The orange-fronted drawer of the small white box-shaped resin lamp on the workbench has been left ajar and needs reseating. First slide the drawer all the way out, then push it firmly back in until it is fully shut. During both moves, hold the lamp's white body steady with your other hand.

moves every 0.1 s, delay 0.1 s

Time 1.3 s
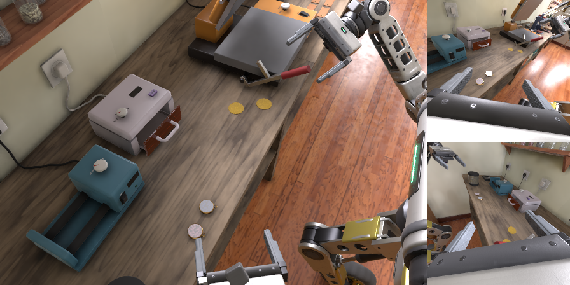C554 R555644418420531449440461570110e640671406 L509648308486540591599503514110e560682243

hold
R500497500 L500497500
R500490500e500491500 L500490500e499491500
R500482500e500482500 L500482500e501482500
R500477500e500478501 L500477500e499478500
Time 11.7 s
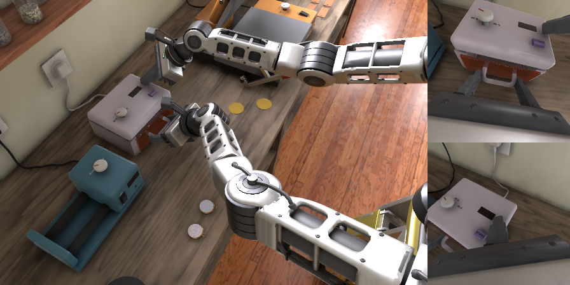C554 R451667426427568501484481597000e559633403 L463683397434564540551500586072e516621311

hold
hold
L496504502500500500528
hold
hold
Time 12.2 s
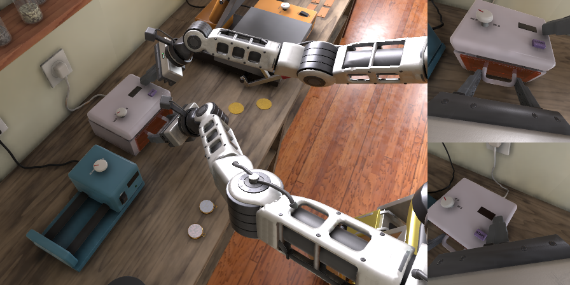C554 R451667426427568502484481597000e559633403 L463683397434564540551500586074e517621312

hold
L500501500
L502498499
R501521499 L506493496
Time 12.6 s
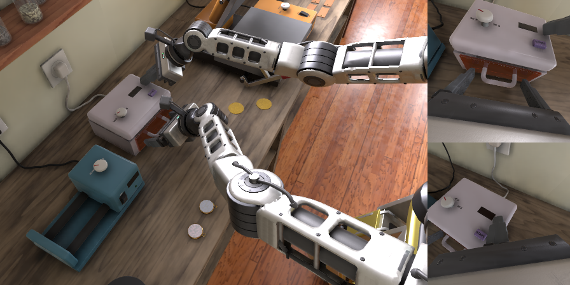C554 R451667426427568501484481597000e559633403 L463683397434564540552500586100e517621312

R501518499 L511486492e483485485
R501512499500500496540 L515477490e481480483
R501503499500500497540 L518469489e481475481
R502492497499500497540 L520464488
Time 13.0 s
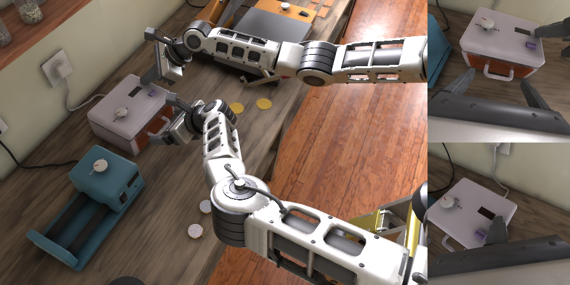C554 R451667426428569502484481597008e559632403 L468676394434564540552500586100e510615305

R505480496500500498540 L520461487
R507465499501500500540 L517465489
R512461500500500500523e507497512 L513476492
R515459500e508496514 L507487496
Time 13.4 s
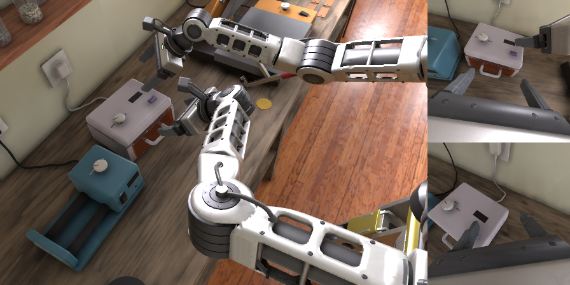C554 R453658425429571502484481597088e560632405 L477660389434564540552500586100e504605298

R517459500 L502495499
R519461499
R520464499
R518471500
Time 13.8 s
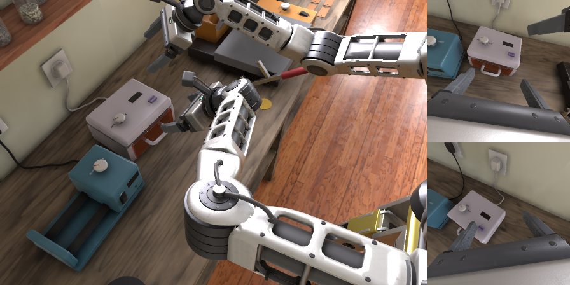C554 R460640425429570502484482597100e563631411 L478656388434564540551500586100e503603297

R512480500
R506489500
hold
hold
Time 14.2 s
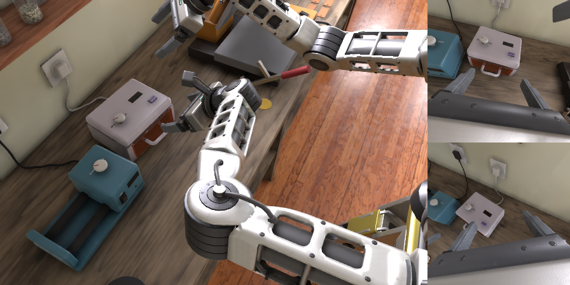C554 R466630425429571502484482597100e565630413 L478656388434564540551500586100e503603297

R500501500
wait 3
L501499499
L502499499
L501499499
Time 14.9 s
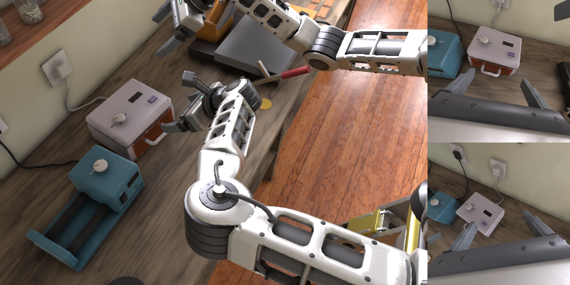C554 R466630425429571501484482597100e565630413 L479656388434564540552500586100e503603297

hold
hold
hold
hold
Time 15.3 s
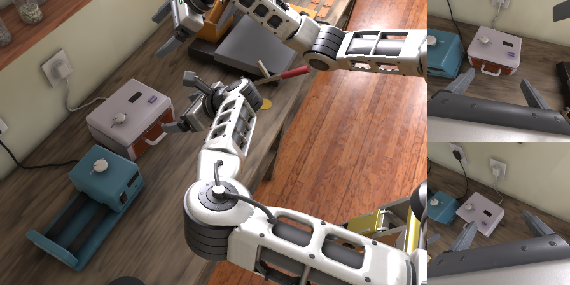C554 R466630425429571501484482597100e565630413 L479656388434564540552500586100e503603297

hold
hold
hold
hold
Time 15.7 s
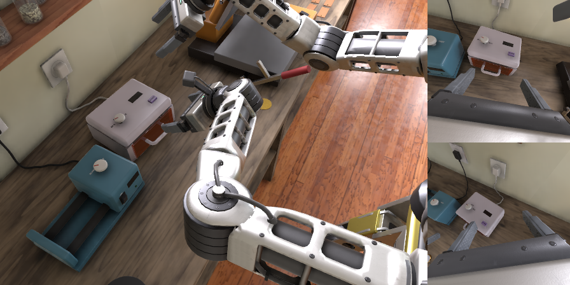C554 R466630425429571501484482597100e565630413 L479656388434564540552500586100e503603297

done
